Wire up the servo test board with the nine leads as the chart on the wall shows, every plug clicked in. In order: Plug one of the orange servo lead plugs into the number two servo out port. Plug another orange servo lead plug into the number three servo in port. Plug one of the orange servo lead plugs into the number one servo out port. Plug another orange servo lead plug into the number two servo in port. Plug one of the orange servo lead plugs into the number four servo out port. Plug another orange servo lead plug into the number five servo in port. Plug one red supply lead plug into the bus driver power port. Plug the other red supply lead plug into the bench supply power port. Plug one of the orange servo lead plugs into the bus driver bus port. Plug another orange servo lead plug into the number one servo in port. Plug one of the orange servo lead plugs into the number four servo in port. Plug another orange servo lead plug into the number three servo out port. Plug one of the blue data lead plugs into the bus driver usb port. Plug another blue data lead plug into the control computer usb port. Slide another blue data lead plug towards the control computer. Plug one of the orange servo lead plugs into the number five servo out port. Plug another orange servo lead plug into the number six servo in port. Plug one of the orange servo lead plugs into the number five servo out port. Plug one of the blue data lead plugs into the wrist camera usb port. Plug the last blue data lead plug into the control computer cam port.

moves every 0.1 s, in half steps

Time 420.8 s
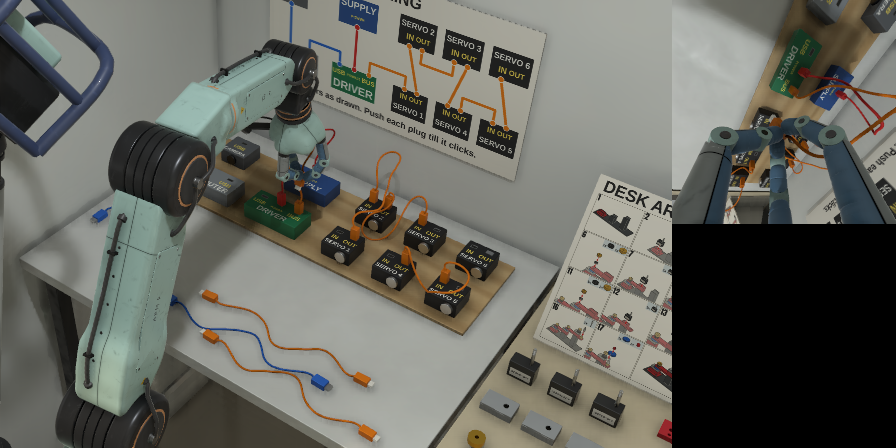C540 R499746577514596526557471577007t500490639i512498644m489497644e452679485

R575536492530494478500
R567550494531494479500
R557562495531494479500
R539568493529494480500
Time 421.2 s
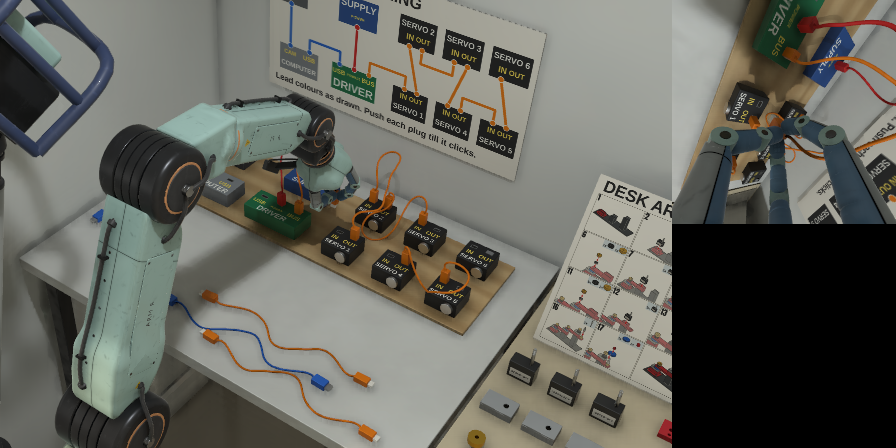C540 R513756576526584547547446570007t500490639i512498644m489497644e450677479

R525570494527494483500
R513556494516498489500
R507538497
R500522500
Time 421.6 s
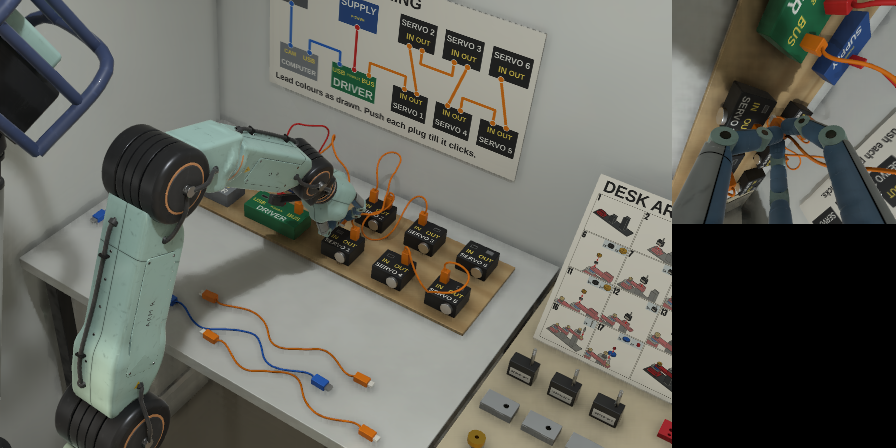C540 R516766575531577555541437566006t500491639i512498644m489497644e451677480

hold
hold
hold
hold
R496510500500506496500
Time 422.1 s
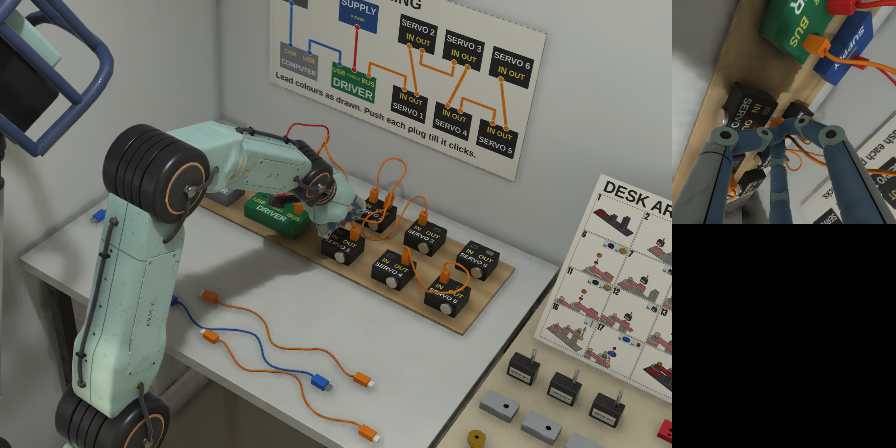C540 R516767575531577555541437566006t500491639i512498644m489497644e451677480

R491516499500512493500
R490516501500510496500
R497514501
R500514500
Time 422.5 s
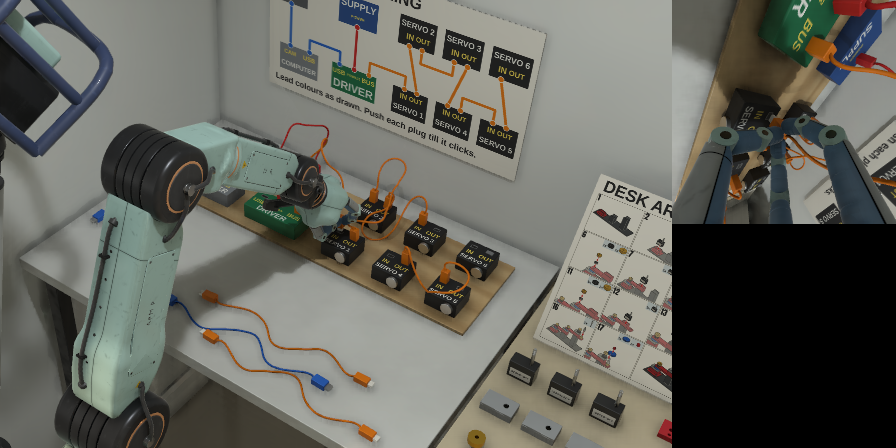C540 R515769575538576553542435563006t500491639i513498644m489498644e451677480

R500514500
R499514497
R501514498
hold
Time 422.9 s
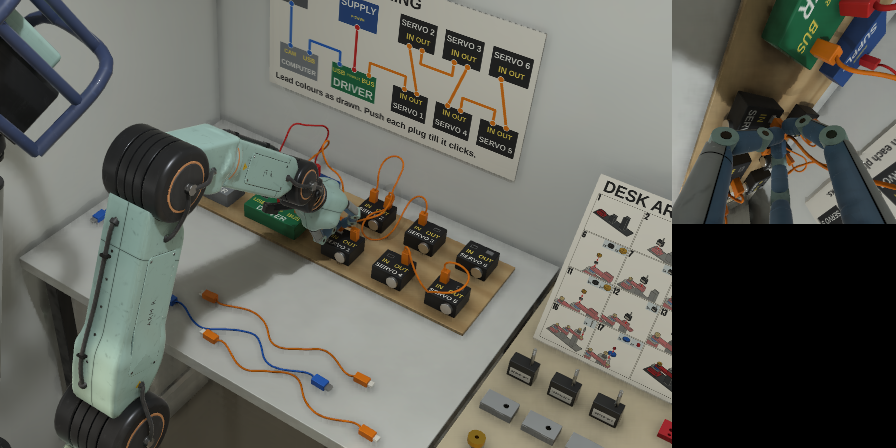C540 R515770575538575554542434563005t500492638i513499644m490498644e451677481

hold
hold
R502516501
R502522501
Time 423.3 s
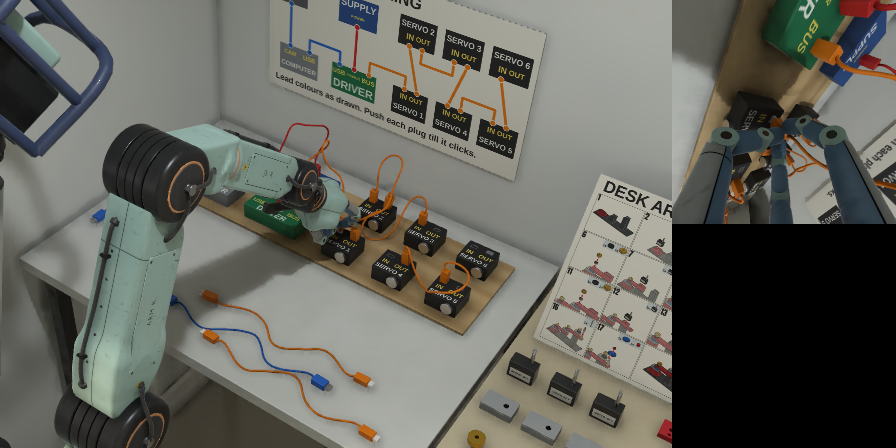C540 R515770575538575554542434563005t500492638i513499644m490499644e451677481

R500526500
R500526500499500502500
Rt500484508
Rt500472511
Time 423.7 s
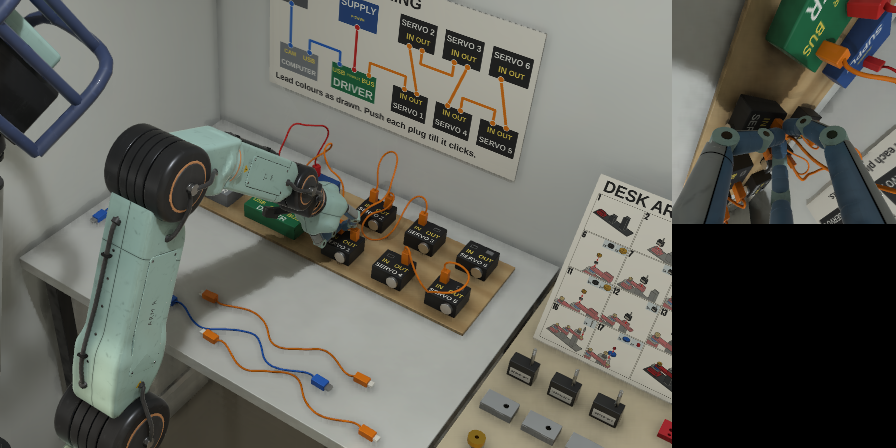C540 R515772575538575554542434562005t500491638i513499644m489499644e452677481

Rt500471510
Rt500487503
Rt500496501
R498518499t500501502i492506500m508505499
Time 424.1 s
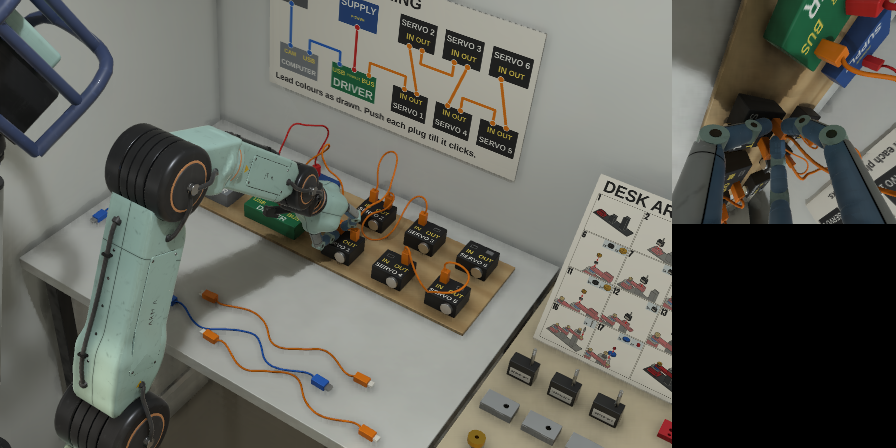C540 R515772576538575554542434562016t500476645i513498643m489497643e452677482

R498512499i501510504m499510504
R500504500t500501502i500509503m499509503
R501502503t500502501
Rt500502501i502506500m495507501
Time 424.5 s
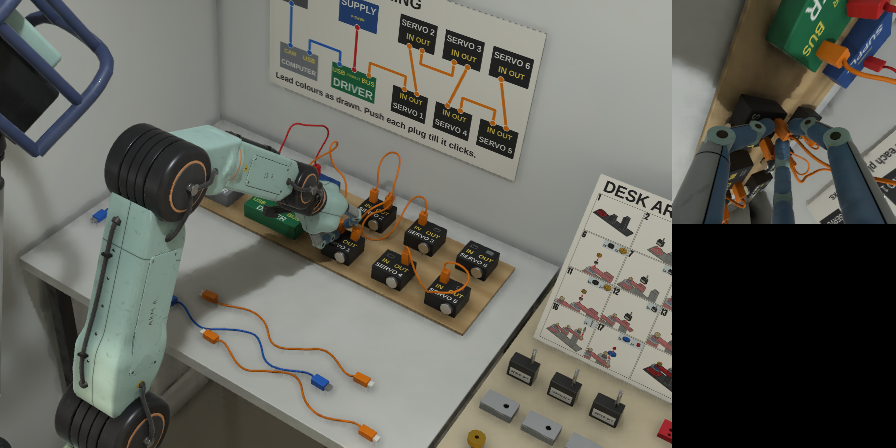C540 R515772575537576554542435563018t500480646i515506647m487505646e452677481

R499502502t500503501i503505500m494507501
R498500499t500501500i503505499m494507500
R496496495i501501500m494505501
R492494490
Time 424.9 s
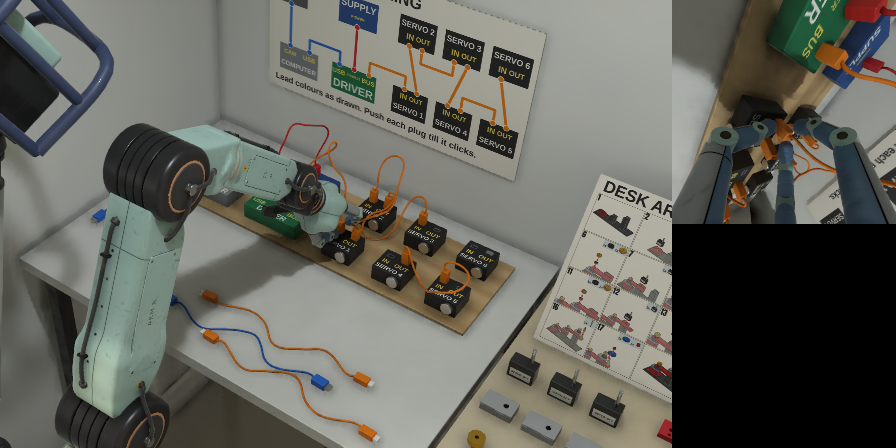C540 R514772575537576554542435563023t500481647i517511646m485512646e451677481

R487490483i499499500
R483482478m495500501
R481470477496504502500m496499501
R483460478492508505500i500499500m497498501
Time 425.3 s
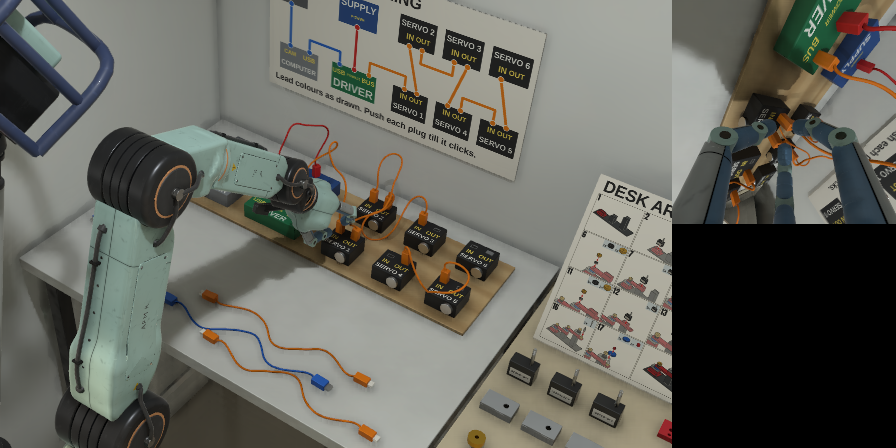C540 R510767570537577552544436563025t500481647i516510646m480512647e448675476

R483462482487516511500m502498500
R483466482481522516500
R483468482479524520500m503498499
R481472481480526521500
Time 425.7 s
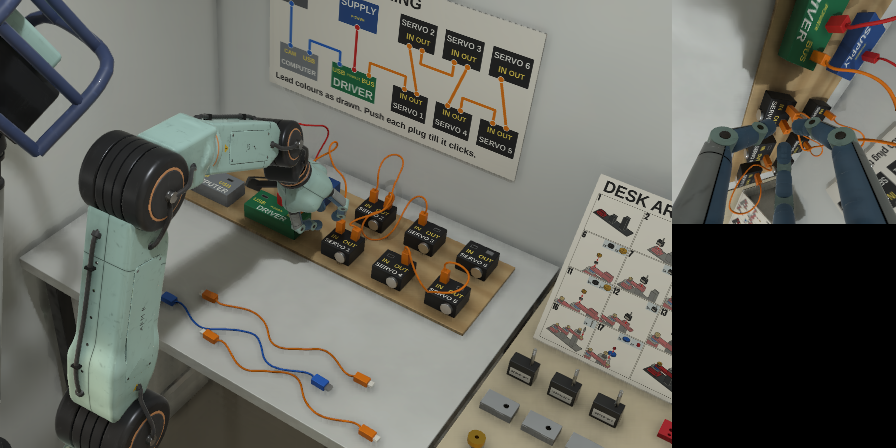C540 R506759565534587535561451562023t500481646i517509646m482510647e446674472

R479476480479526522500
R478480479481526524500
R476484478483526525500m501500500
R475486475484524523500
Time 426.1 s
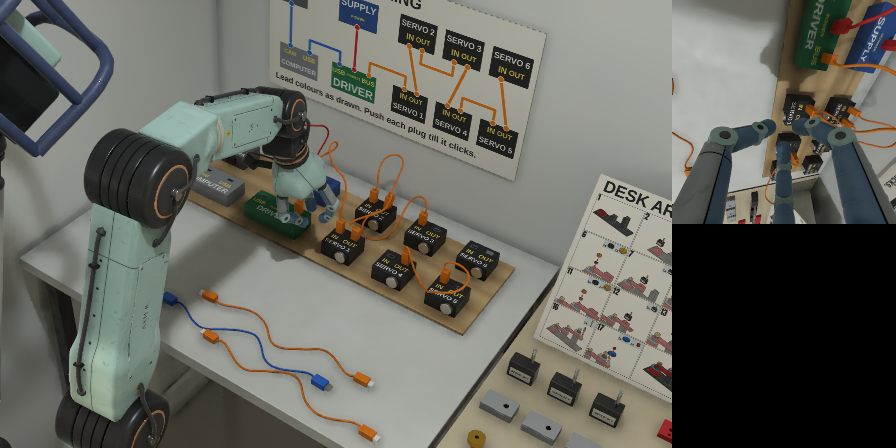C540 R501755560524596518579470553023t500481646i517509646m483510646e447675474

R475490475483526525500
R473494474484526526500
R473496474488526528500
R473498474489524526500
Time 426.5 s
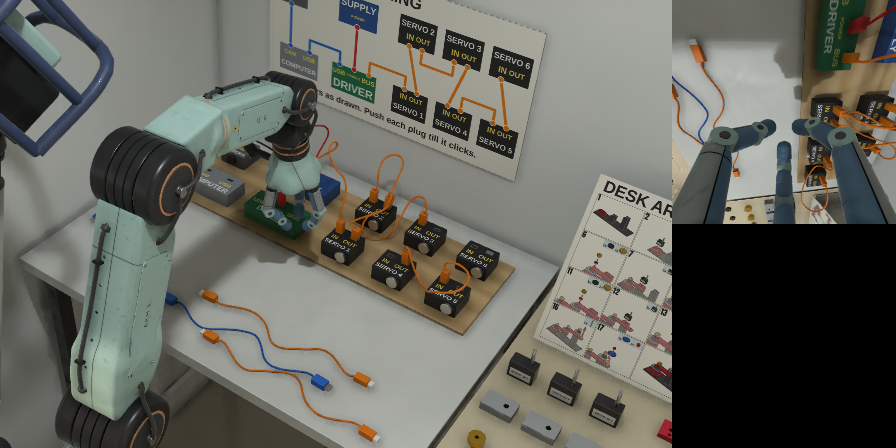C540 R494754554507600505592492538022t500481646i517509646m484510646e448675477

R473504474491524527500
R472506476491526527500
R473508474491526530500
R475512475494526529500
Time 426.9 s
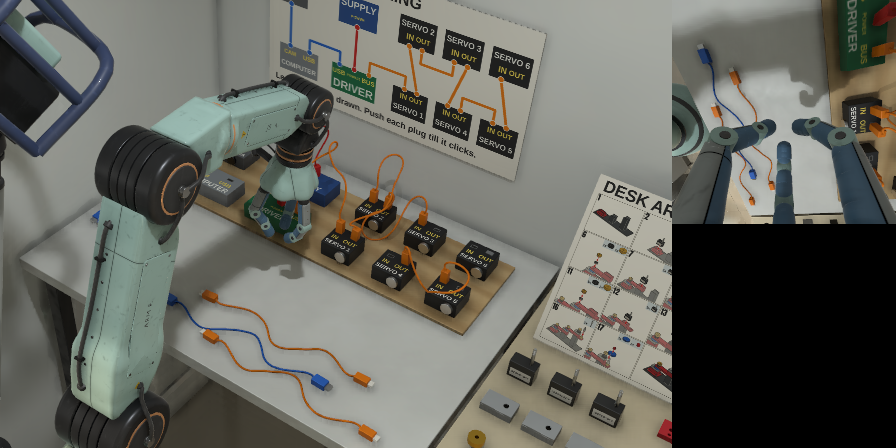C540 R488755548487599500597513521022t500481646i517509647m484510646e449676478

R475514475495526527500
R473514474497524528500
R472518476497524528500
R474520477498526529500
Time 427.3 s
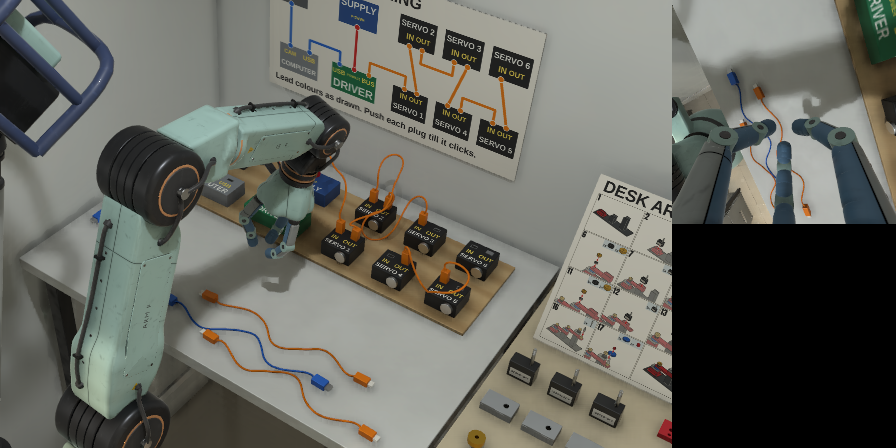C540 R481759543466594502594534502022t500481646i517509646m484510646e450676478

R476522478501526529500
R476524478502526527500
R476526478502526527500
R478526479504524528500
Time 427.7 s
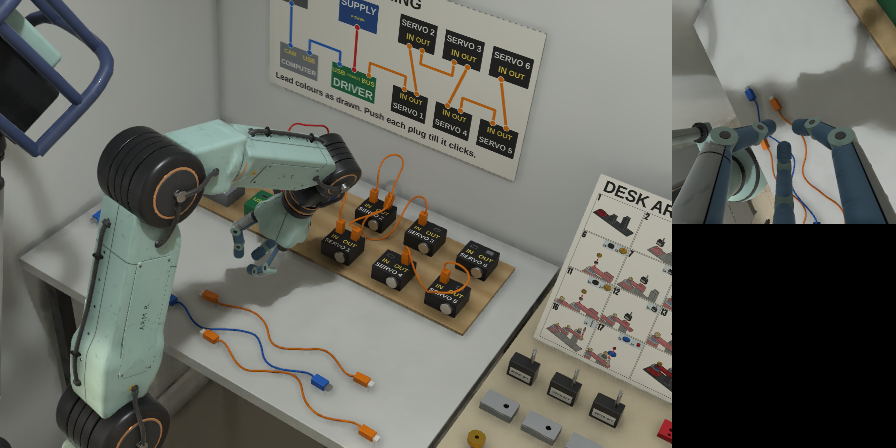C540 R476764539449585512584553485022t500481646i517509646m484510646e450676477

R478528482506526529500
R479530485507526527500
R479534485508526526500
R481536486510524525500
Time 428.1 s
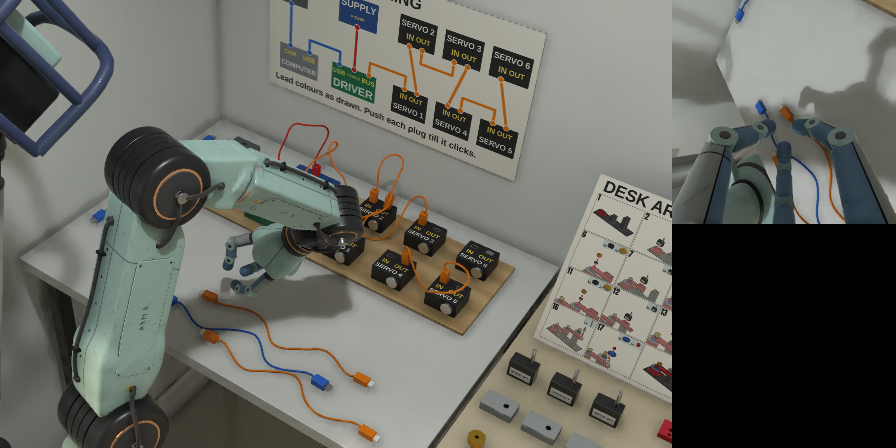C540 R470771536437572528567569474022t500481646i517509646m484510646e452676477

R481536489512524526500
R485536493510524522500
R488536497507516516500
R489530498503506507500
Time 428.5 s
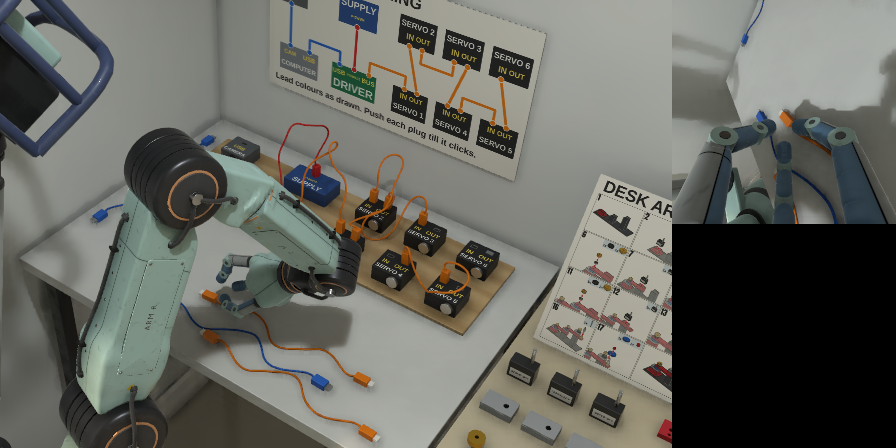C540 R467778535432560542552580471022t500481646i517509646m484510646e457678480

R494516499
R498504499500500500500
R500500500
hold
R496502502t500498500i501501500m499500500
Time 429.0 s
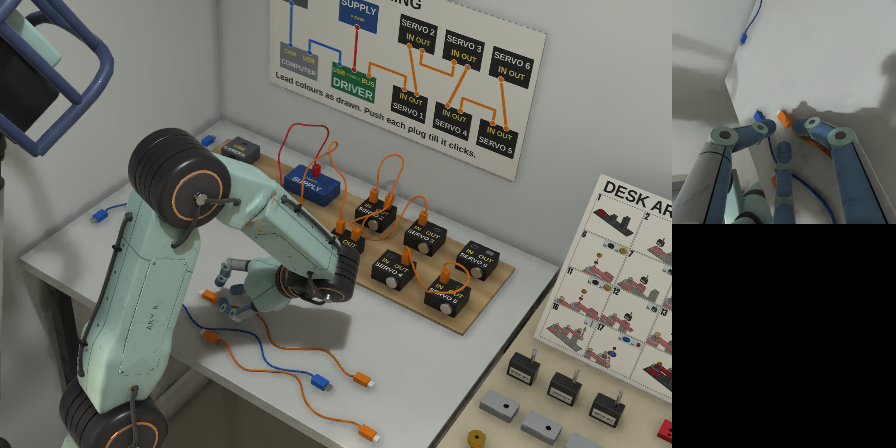C540 R467779535432560542552580471022t500481646i517509647m484510646e458679481

R489506507
R479508511t500499500
R476510513
R476512513
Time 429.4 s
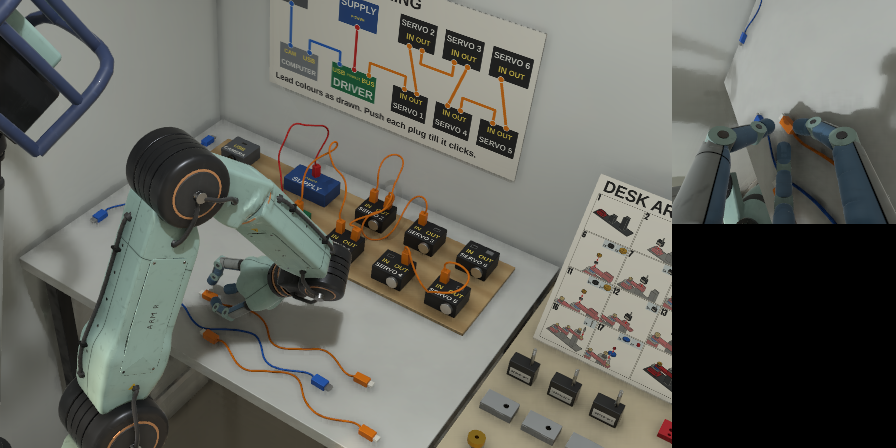C540 R463781537432560542552580471025t500479647i518510647m483510646e457679481

R483516508
R492518502
R500514500
R500508500
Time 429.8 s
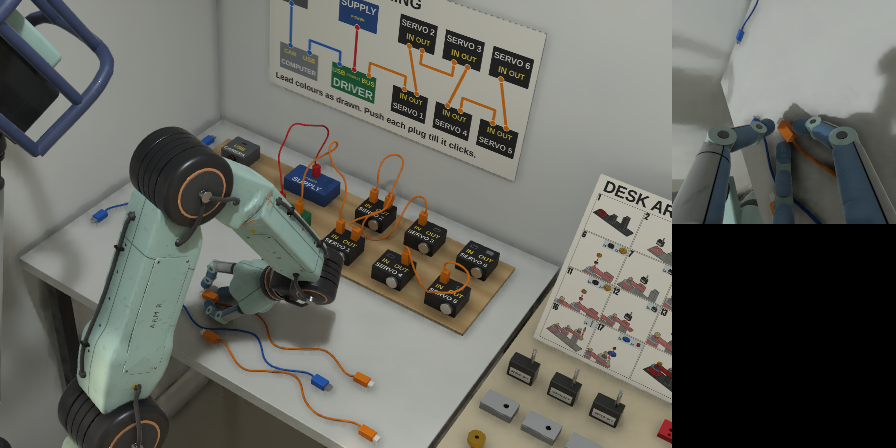C540 R461784538432560542552580471024t500480646i517509646m483509646e458679482

hold
Rm499503501
hold
Ri501503501m499504501
Rt500505500i496500501m503501501
R499504502m504500501
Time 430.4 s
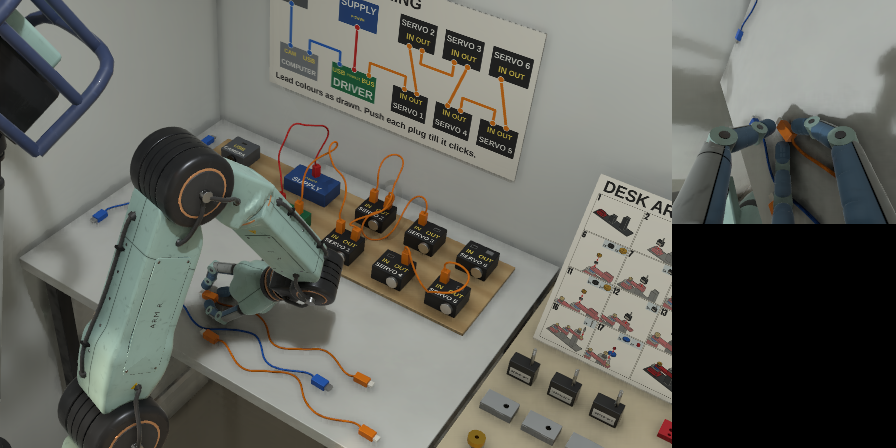C540 R461784538432560542552580471020t500482647i516508647m484507646e459679482

Rt500505500i496499500
R500506500t500505500i495499500m504500500
R500506500t500505500i497500500m501502500
R500508500t500505500i499502500
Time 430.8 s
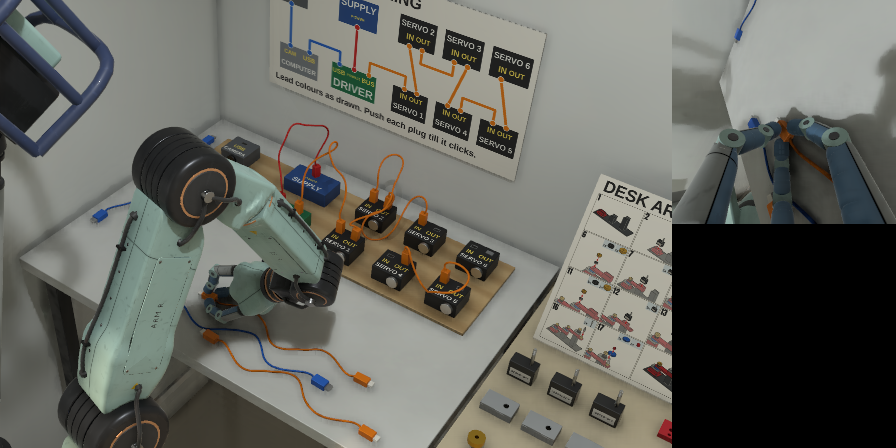C540 R461785538432560542552580471011t500488647i514504647m486504646e459680483

R499510502t500505500i500503500
R499510502t500505500m500504501
R499512502t500506497i492500497m507501498
R499514502t500516490i479493488m520494489
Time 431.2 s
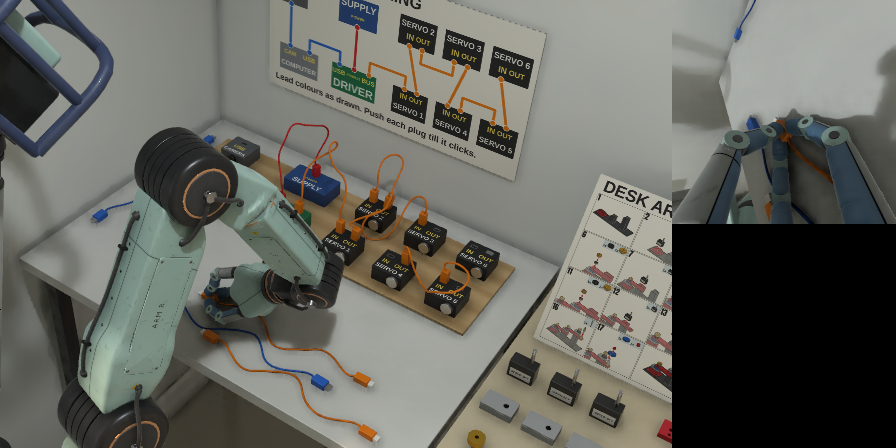C540 R461786538432559543552581471009t500490647i513502645m487501645e460680483

R499516502t500521486i474490483m525491484
hold
Ri474491483m525493484
Rt500522486i474491482m525493483
Rt500523485i473491481m526492482
Rt500524485i472491481m527492482
Ri471490480m528491481
Rt500504496i471490479m528491480
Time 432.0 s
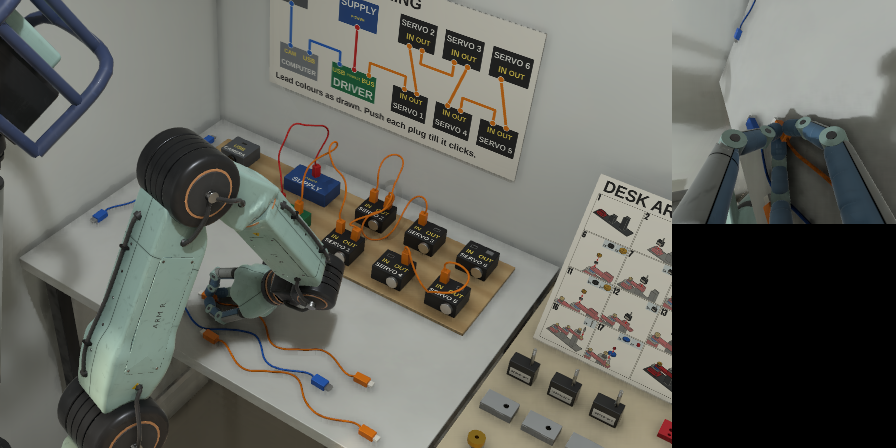C540 R461786538431559543551581471007t500490646i512500644m488499644e460680484

Rt500488499
Rt500491497
Rt500490498i471494481m528495482
Rt500496500i472497482m528499483
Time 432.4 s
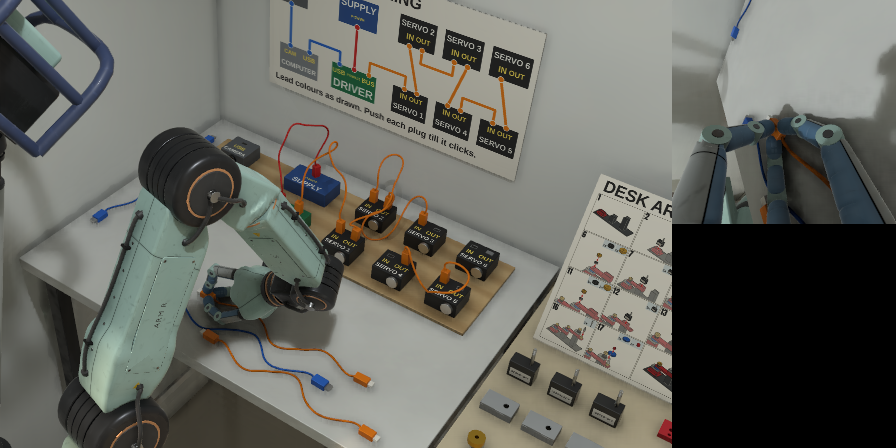C540 R461787538432560542552580471017t500478644i511494643m488493642e461681484

Rt500503501i472498482
hold
hold
Rt500507501
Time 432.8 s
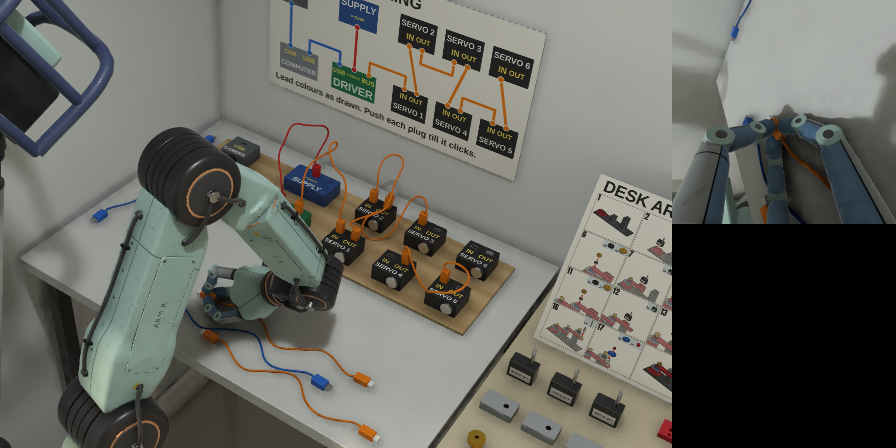C540 R461787538432560542552580471015t500480645i511494643m488494642e461681484

Rt500512500
Rt500511501
Rt500515498
Rt500516494i472496481m528497482
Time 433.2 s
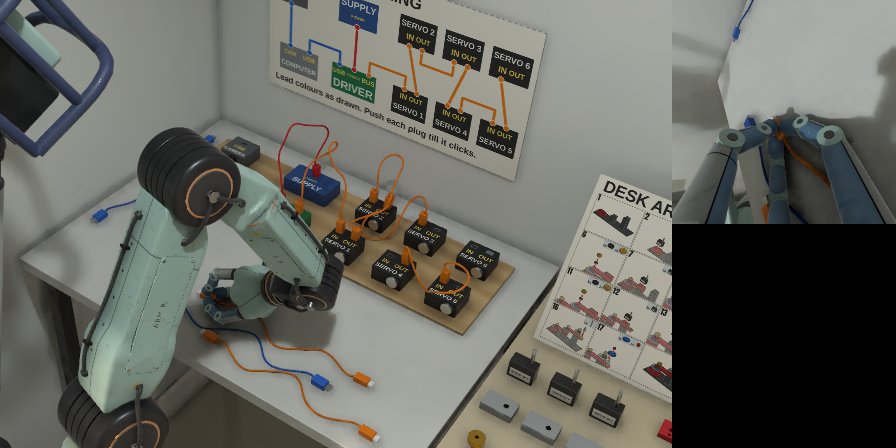C540 R461787538431559543552581471011t500484649i511497644m488497644e460681484

Rt500510495i490504497m510506498
Rt500520489i480498490m520499491
Rt500529482i469491478m531492479
Rt500530480i466489473m534490473
Rt500529481
Rt500528482
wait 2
Rt500507495
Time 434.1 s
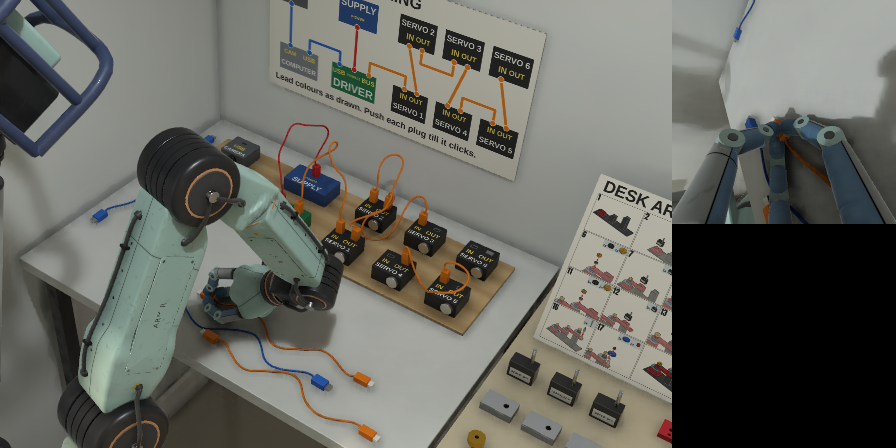C540 R461787539431559543551581471009t500487647i511498644m488497644e460681484

Rt500488500
Rt500490498
Rt500489498i467493475m534494475
Rt500495499m534497477
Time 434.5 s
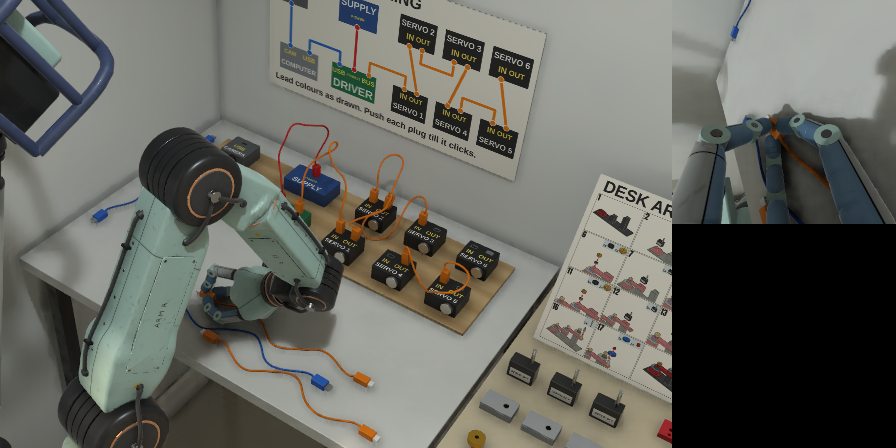C540 R461788539432560542552580471020t500474645i511492643m488492642e461681484

Rt500502500
hold
hold
hold
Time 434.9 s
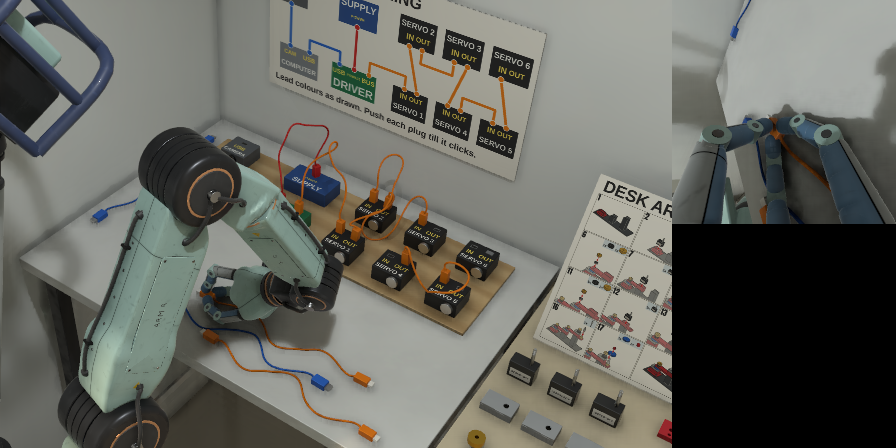C540 R461788539432560542552580471018t500477645i511493643m488492642e461681484

hold
R500490500
R500478500
R500472500
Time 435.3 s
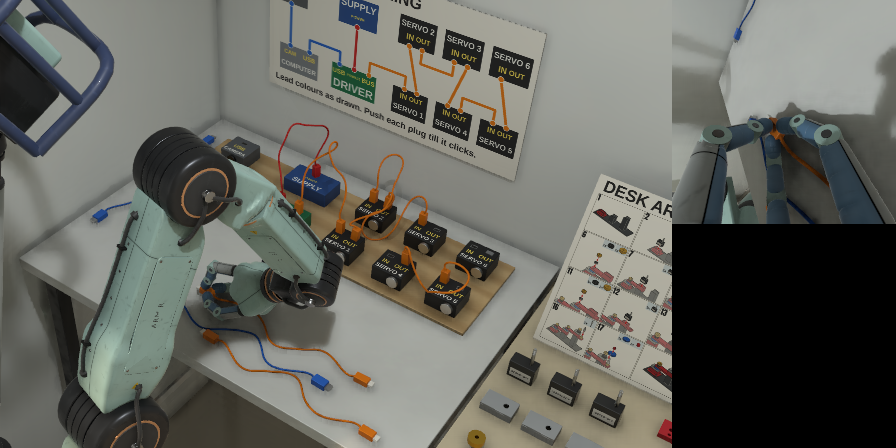C540 R461785539432560542552580471018t500477645i511493643m488492642e459680483

R500468500
R500464500
R500466500
R500478500
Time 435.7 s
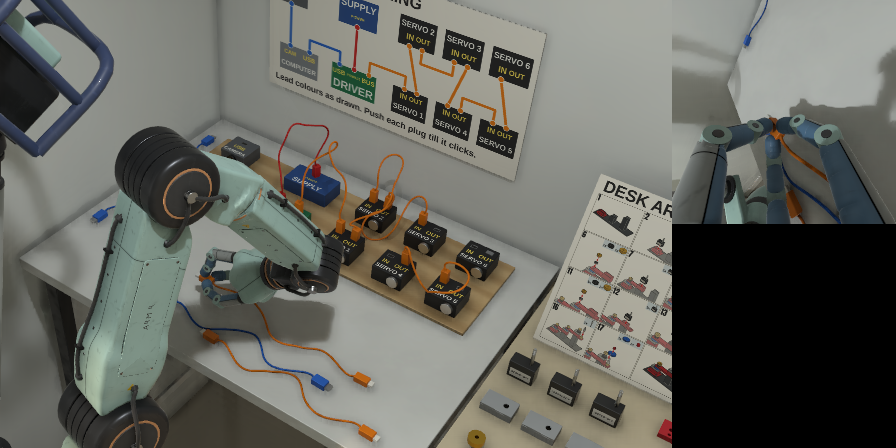C540 R461778538432560542552580471018t500477645i511493643m488492642e455677479

hold
hold
hold
R503474502495490490500
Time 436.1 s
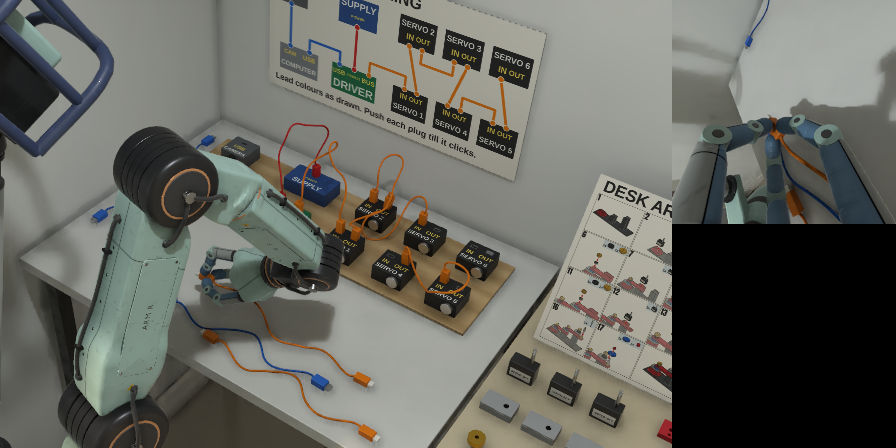C540 R461777538432560541553580471018t500477645i511493643m488492642e454677479

R509448505489480479500
R514438508490474475500
R522442511491474476500
R529446513491474476500
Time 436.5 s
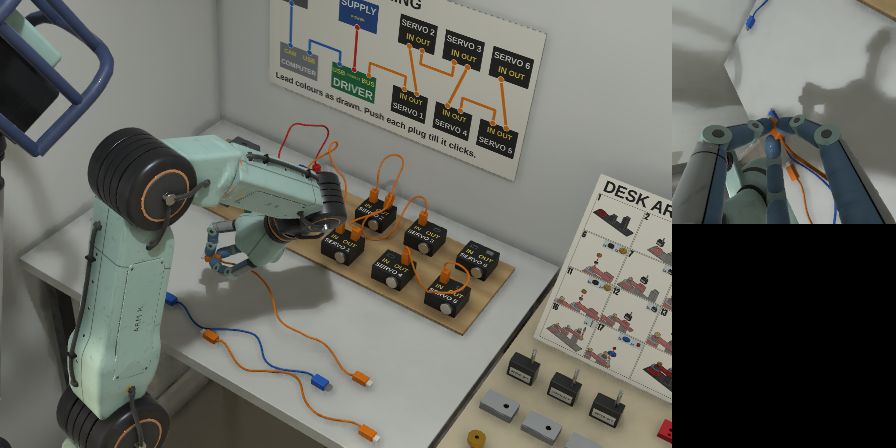C540 R465764540439575524572566477018t500477645i511493643m488492642e448675474

R534450514492474474500
R538454514493474473500
R542458516495474474500
R545464518497474475500
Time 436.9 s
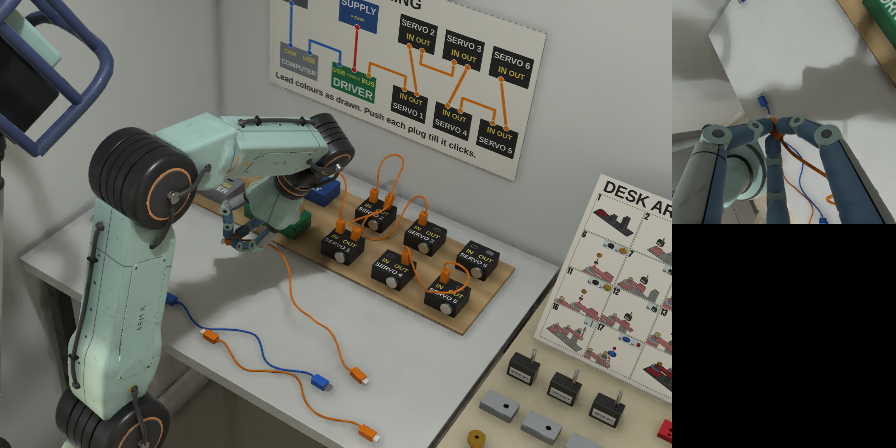C540 R474755542452587509587549489018t500477646i511493643m488492642e448675475

R548466518498474473500
R549470516501474472500
R551474517502474473500
R552476518502474473500
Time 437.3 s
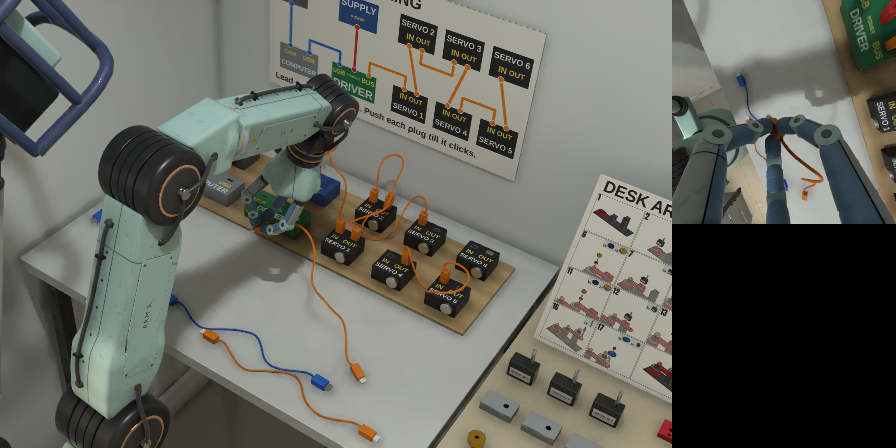C540 R485748546469595502595530508018t500477646i511493643m488492642e450676478

R552478518503474472500
R553482516505474473500
R555486517507474474500
R555488517508474472500
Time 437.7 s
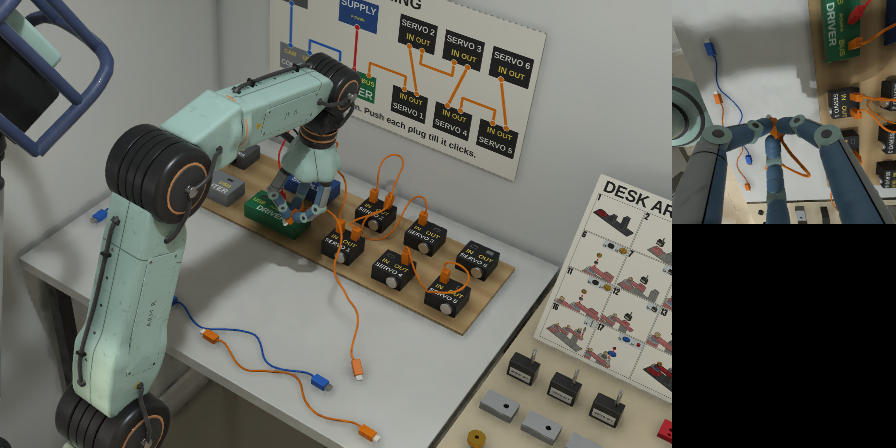C540 R498745549489599501596510527018t500477646i511493643m488492642e452677481

R555490517509474473500
R555494517511474474500
R558498517511474474500
R556502516514474473500
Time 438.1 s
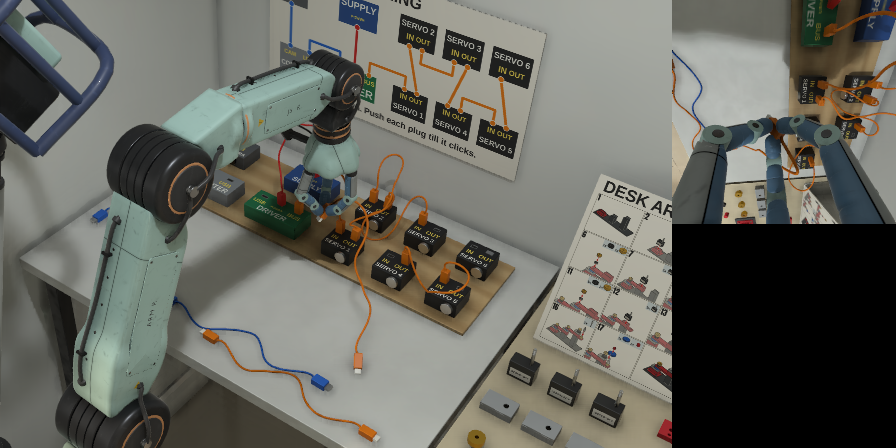C540 R511743553507599509588490545018t500477646i511493643m488492642e452677481

R556506516516474474500
R557510514515474476500
R555514513516476477500
R555520513518476478500
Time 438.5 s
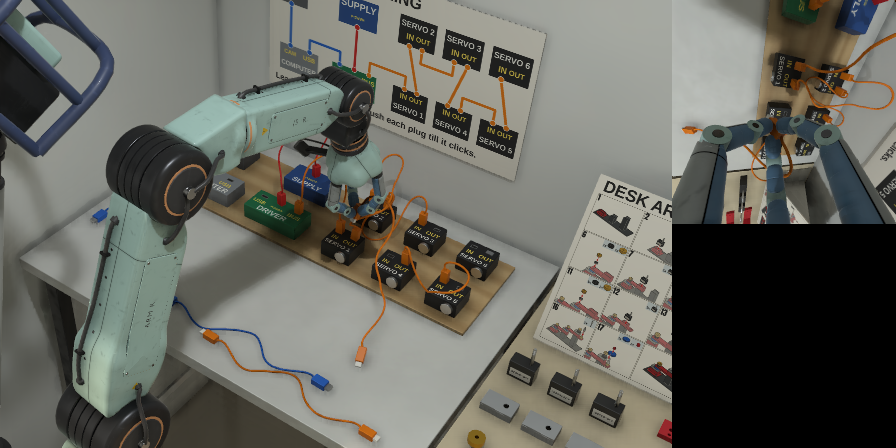C540 R524746557521595523575469559018t500477646i511493643m488492642e452677480

R551524512520474479500
R548532513521474480500
R545540511523474481500
R540548508523474481500
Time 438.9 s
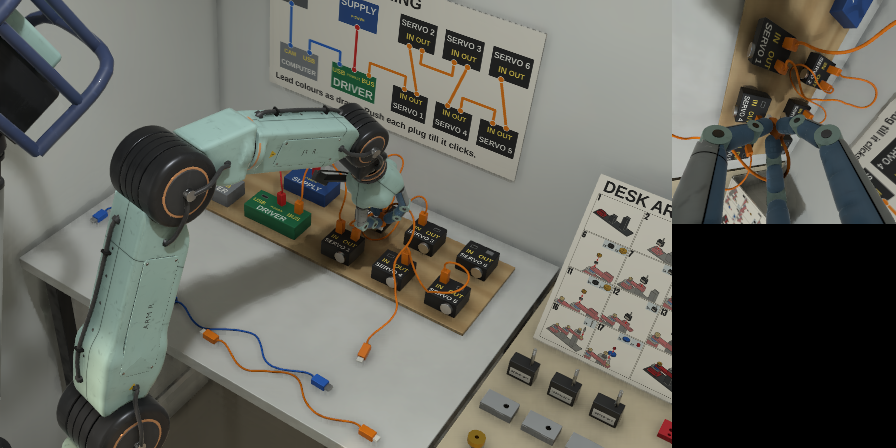C540 R534753560528587541556451566018t500477646i511493643m488492642e453677479

R532552505522474483500
R522552502521478485500
R514548499519482488500
R508540498511490493500
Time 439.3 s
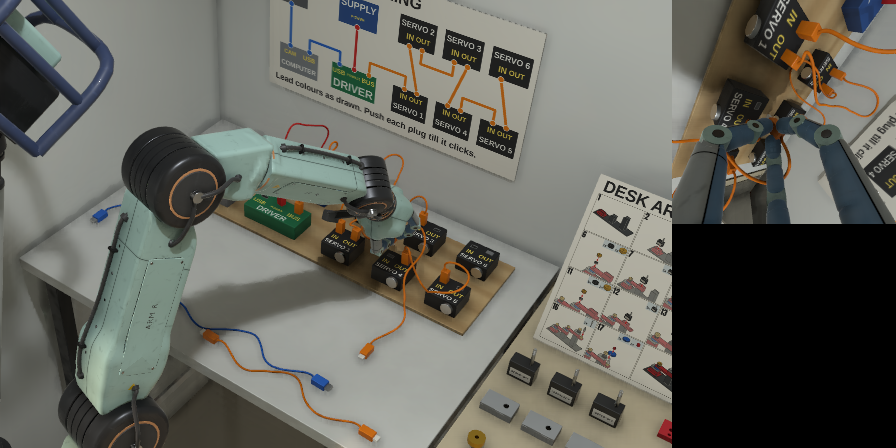C540 R539763561528577557540436566018t500477646i511493643m488492642e456678480

R503534499
R500520500
hold
hold
hold
